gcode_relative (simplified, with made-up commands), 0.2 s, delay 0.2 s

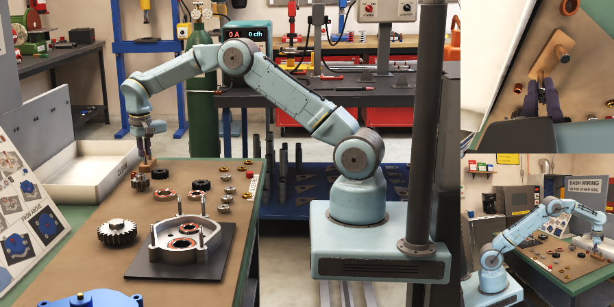R 683 -158 69, 0 0 -100, -73 -68 0, 11. Base. Camera 208 1418 563, 13 -95 -30, -99 -12 -3

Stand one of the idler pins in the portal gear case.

G91 G1 X-10.8 Y25.5 Z17.0 A0.0 B-0.1 C1.4 S0.3
